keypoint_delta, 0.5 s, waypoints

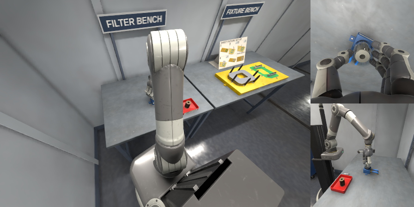R -2 622 615, -1 100 0, -70 0 -71, 55, tips 0 -39 175, 30 34 178, 0 39 178, -30 35 178. Camera 1569, 0 77 63, 100 0 0

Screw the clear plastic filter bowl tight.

R500499500503501504497501497t500499501i500492500m500500500r500492500
